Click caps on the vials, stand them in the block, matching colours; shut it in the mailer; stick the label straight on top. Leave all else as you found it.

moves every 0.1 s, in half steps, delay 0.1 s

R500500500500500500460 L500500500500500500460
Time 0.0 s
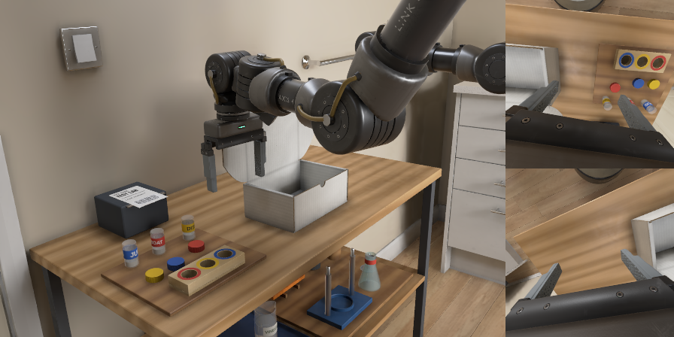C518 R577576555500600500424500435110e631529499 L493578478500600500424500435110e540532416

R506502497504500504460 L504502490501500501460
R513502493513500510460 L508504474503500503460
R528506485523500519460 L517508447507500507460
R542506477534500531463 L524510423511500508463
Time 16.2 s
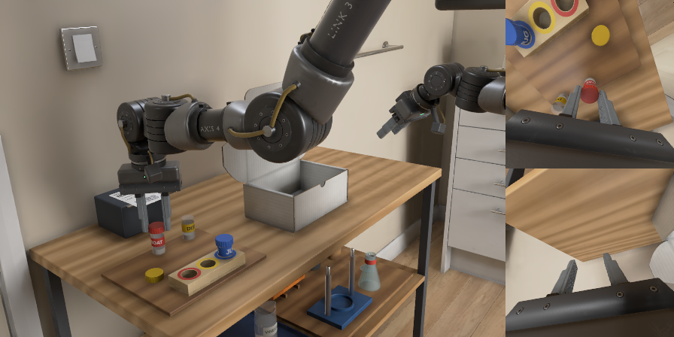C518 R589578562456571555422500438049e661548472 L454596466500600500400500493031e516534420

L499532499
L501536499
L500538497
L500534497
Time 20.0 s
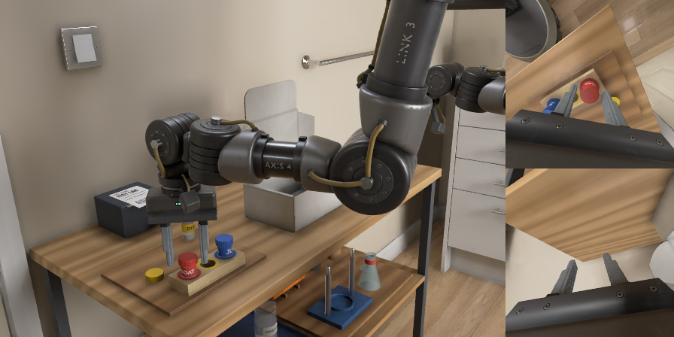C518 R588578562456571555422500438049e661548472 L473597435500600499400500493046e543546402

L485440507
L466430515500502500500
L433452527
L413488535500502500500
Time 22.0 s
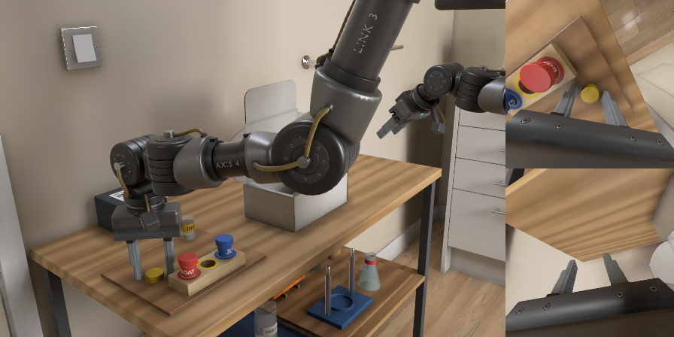C518 R588578562456571555422500438049e661548472 L456608442500600500400500494046e524541407

L500498500500500500460
L500500500500500500460
L500500500500500500460
hold
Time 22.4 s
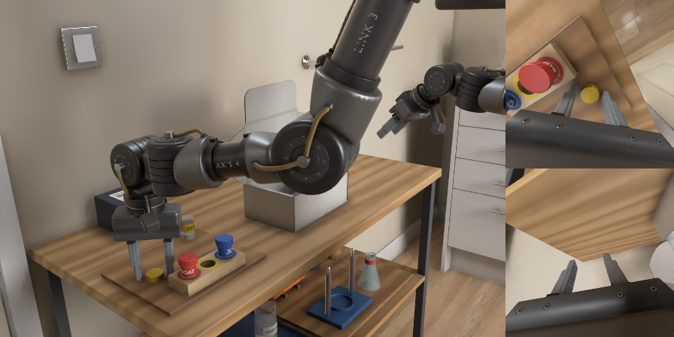C518 R588578562456571555422500438049e661548472 L456608442500600500400500494038e524541407

L500500500500500500468
hold
L500496500
L500480500
L501460501500502500500
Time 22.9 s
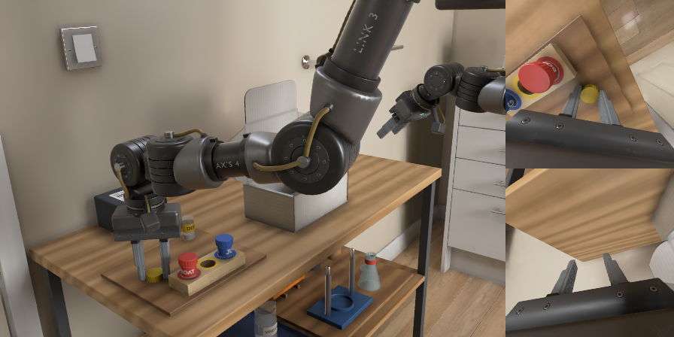C518 R588578562456571555422500438049e661548472 L456608442500600500400500494031e524541407

L503432511500504500500
L509418528500510500500
L518430562500520500500
L527458593499530499500
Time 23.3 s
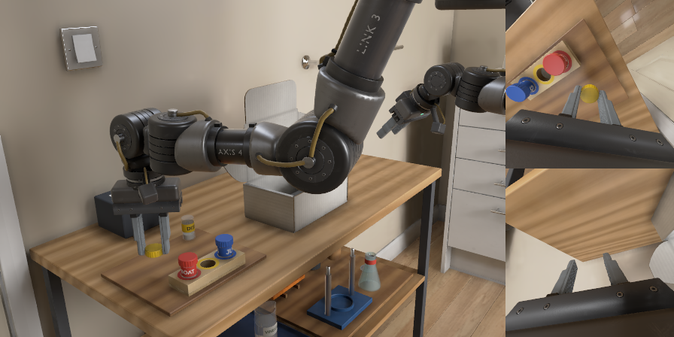C518 R588578562456571555422500438049e661548472 L457595445500600501400500498031e526541409

L530484615499536499500
L532496620500538500500
L532500617501538501500
L530500607503534500500
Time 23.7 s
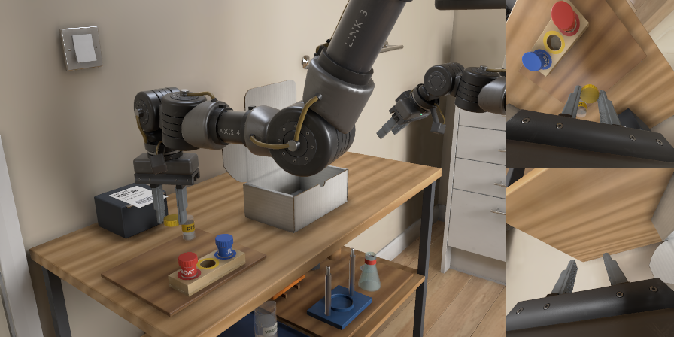C518 R588578562456571555422500438049e662548472 L463591466500600500402500521031e524539418

L523510580501526499500
L515520548500516500500
L506518520
L502508507
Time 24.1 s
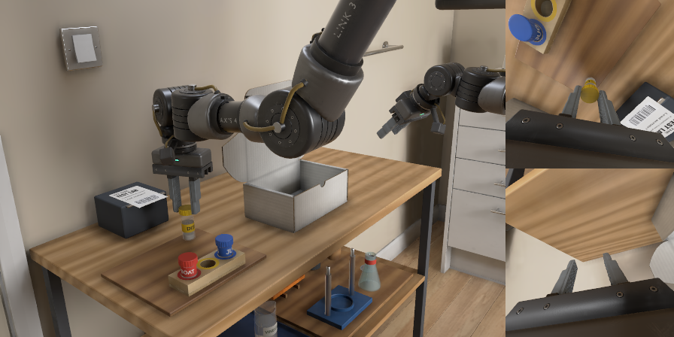C518 R589578562456571555422500438049e662548472 L467593480500600500407500536031e521535425

hold
hold
hold
L499504499
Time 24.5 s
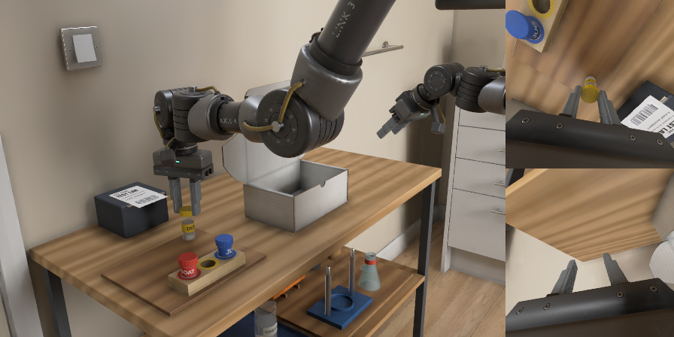C518 R588578562456571555422500438049e661548472 L467594481500600500407500537031e521534426

L499508499501500499500
L497512497
L499516499
L500524500
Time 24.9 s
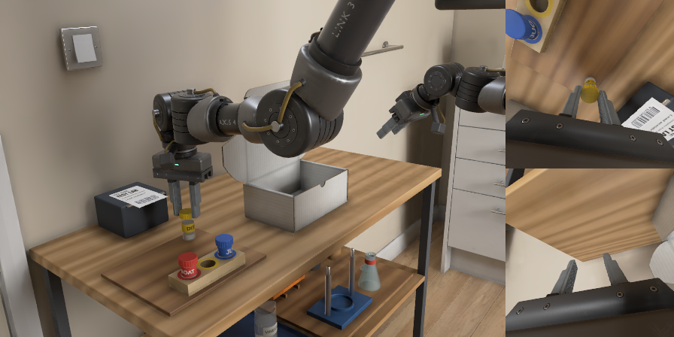C518 R588578562456571555422500438049e661548472 L467596480500600501407500537031e521534426

L500532500
L500532500
L500538497
L499538499
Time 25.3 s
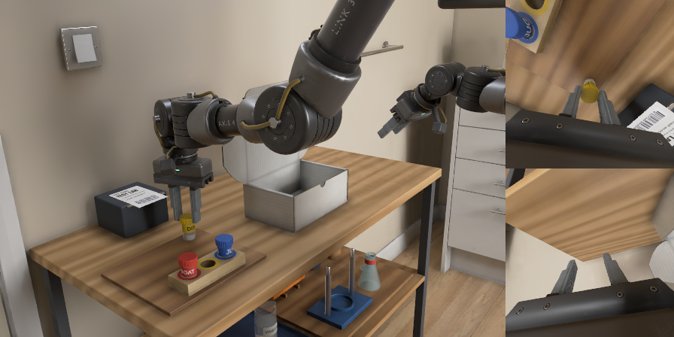C518 R589578562456571555422500438049e661548472 L467598481500600501407500537031e519534426

L500534497
L500512497
L500490497
L501472496
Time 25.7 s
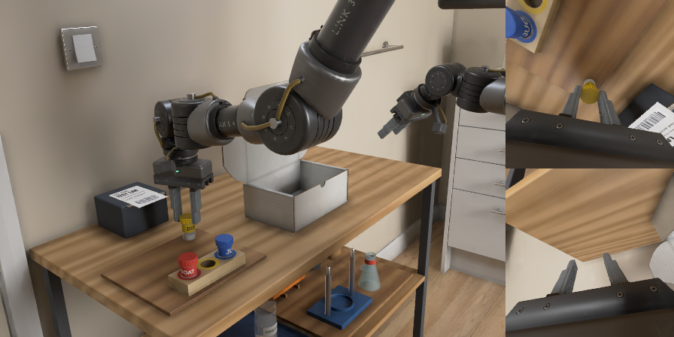C518 R589579562456571555422500438049e662548472 L467599481500600501407500537031e519534426

L504456487499504499500
L519458454500512500500
L531470422500522500500
L541486395500528500500
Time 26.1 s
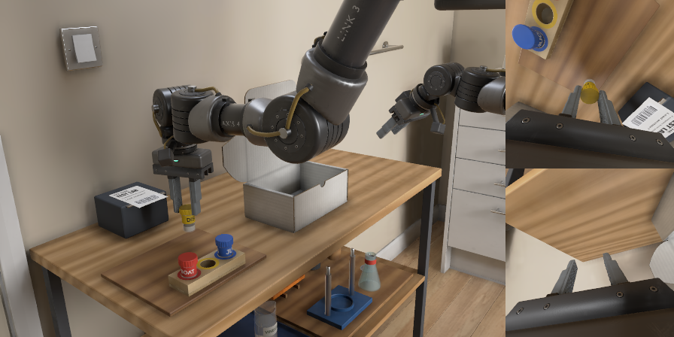C518 R589578562456571555422500438049e661548472 L468592476500600501409500541031e523536424

L540494383500530500500
L540500383497530500500
L539502390497530500500
L534500413497524500500
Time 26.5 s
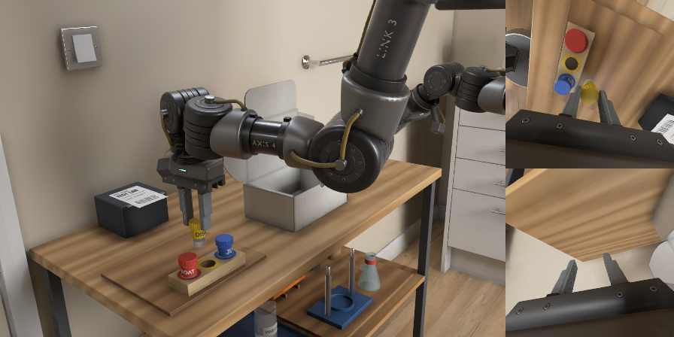C518 R588578562456571555422500438049e661548472 L476591454500600501419500558031e538543415

L526500436500516500500
L512500467500508500500
hold
hold
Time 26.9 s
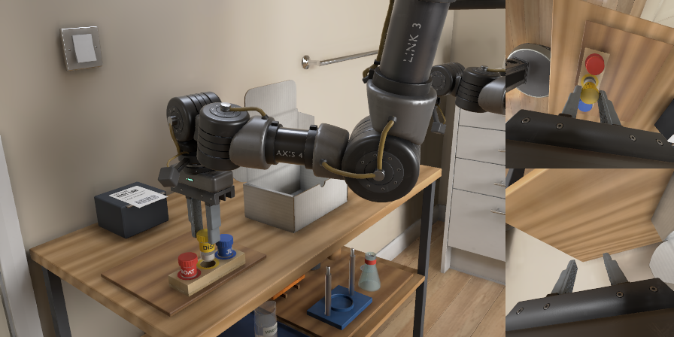C518 R589578562456571555422500438049e661548472 L480591444500600501425500566031e547546411

L500500500
hold
hold
L500504500
